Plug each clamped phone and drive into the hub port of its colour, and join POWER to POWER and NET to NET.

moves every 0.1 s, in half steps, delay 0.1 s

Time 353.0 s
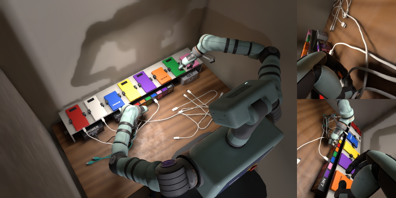C557 R557757463497600509406500467009t515524590i514555591m505537563e646708443 L497812424482595526418500443000t515469590i517458590m505464557e476758330

L492502512
L489502512
L489502512m500499499
L490502515m500499499
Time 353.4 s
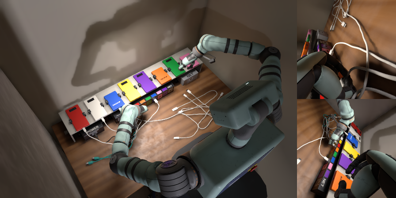C557 R557757462497600509406500467009t515524590i514555591m505537563e646708443 L497812424483595526418500443000t516469589i517459590m505464554e476758331

L492502516
L491500513
L488498514
hold
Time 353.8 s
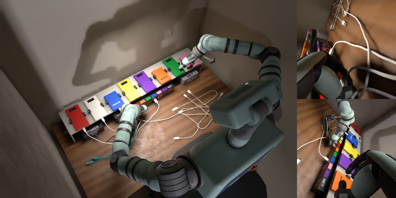C557 R557757462497600509406500467009t515524590i514555591m505537563e646708443 L496812425482595526418500443000t516469589i517459590m505463553e477758332

hold
hold
R502506494500490500500t500498500i500502500 L490498508t501486493i502511493
R507512483502476501500 L492498504t500494497i501502498m500500503
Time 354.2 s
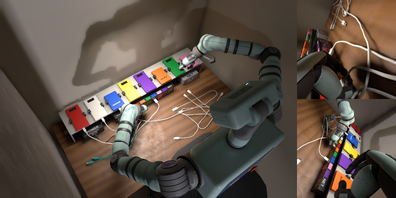C557 R557757462497600509406500466009t515524590i514555591m505537563e646708443 L496812425482595526418500443000t516469589i517459590m505463553e477758332

R503526471505460503500 L496500502t499504500i499491501m500500505
R497540462507446505500 L498498499t499508502i499487502m500502507
R490554457507440505500 L501496498t498509503i498487502m500501507
R485566458508440506500 L499492497t497509502i497489501
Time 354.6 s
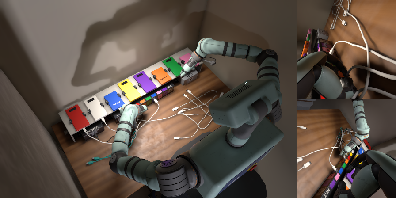C557 R557764455491599511423500436012t515522590i514557591m505537563e646713443 L496812425482595526418500443002t516471589i516449591m505464559e476758331

R481570460505440506500 L501480491498500499500t497508501i498497500
R478570458504440508500 L501460484498498499500i499501500
R478570458504440508500 L496434471495494497500t498505501
R478570461504440508500 L489412459493492495500t500500501
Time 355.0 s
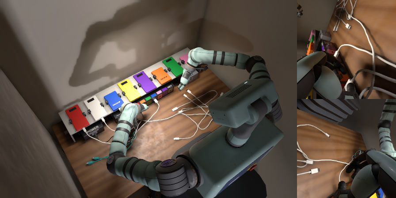C557 R552779446481598508460499408012t515522590i514557591m505537563e637725443 L496805423483595524419500442012t514479591i514444592m505464562e474756330

R480568462503440509500 L471406451492490494500t501497500
R482566466502440508500e439536490 L451410447493490493500
R485558473502444508500e439526490 L441414448493490493500t501497499
R490548479502450508500 L437418447491488492500
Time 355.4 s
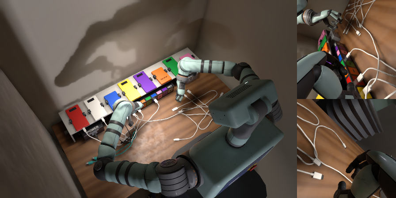C557 R548794439473596498506499400012t515522590i514557591m505537563e624735441 L488785412485597519423500436010t514477591i514445592m505464562e463746321

R496532488501464506500 L435420446491488492500
R499518494501478503500 L435420446490488493500
R501508498500490500500 L440424449490488493500
L446434456491490492500
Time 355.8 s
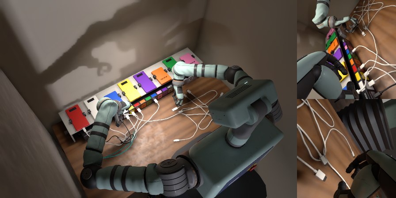C557 R546800436470595490530500405012t515522590i514557591m505537563e615739439 L474767400489599511430500429009t515476590i514445592m505464562e454732310

L461454469493490493500
L478474483495492494500
L493490493498496496500
L499498497
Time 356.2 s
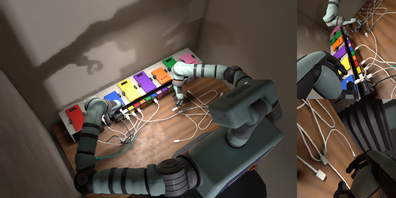C557 R547800436471595490530500405012t515522590i514557591m505537563e615739439 L467758394493600506435500424009t515476590i514445592m505464562e452723304

hold
hold
R500528493502502501500t499497500i499503500
R497558486502504501500t499496500
R499566484500506500500
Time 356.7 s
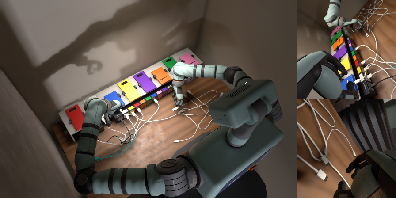C557 R547803436471595491530500404013t515522590i514558591m505537563e615740438 L467758394494600506435501424009t515476590i514445592m505464562e452723303

R499562487i500501500
R500548493
R501532496
R501518498
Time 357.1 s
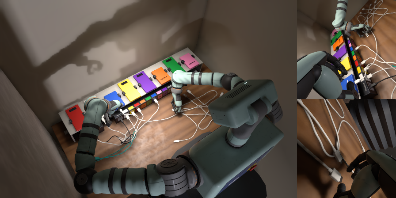C557 R546816433471595491527500404017t514518590i514560592m505537563e612747434 L467758394494600506435501424009t515476590i514445592m505464562e451723303

R503512499
R511506505500502500500
R520502509
R524502511
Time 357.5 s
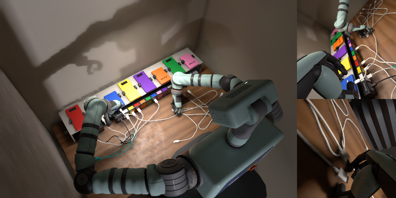C557 R547818434470595492526500404017t514518590i514560591m505537563e612749433 L467758394494600506435501424009t515476590i514445592m505464562e451723303

R521502512
hold
R501504498
R496506495
